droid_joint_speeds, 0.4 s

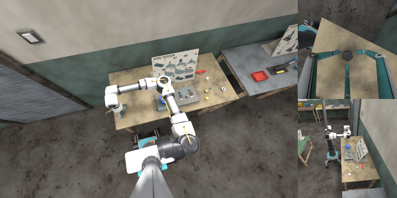R joints 91 4 -90 94 -95 90 -86, 404 161 35, 0 0 -100, 100 -7 0, 56, tips 0 -34 200, 30 18 199, -30 17 199. Torso joints 276. Base. Camera 119 -16 975, 35 -9 -93, -24 -97 0

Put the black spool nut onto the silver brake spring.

[-0.02, 0.00, -0.02, 0.00, -0.02, -0.02, 0.00, 0.68, 0.000, 0.000, 0.000, 0.000, 0.000, 0.000, 0.000, 0.000, 0.000, 0.000, 0.000, 0.000, 0.000]
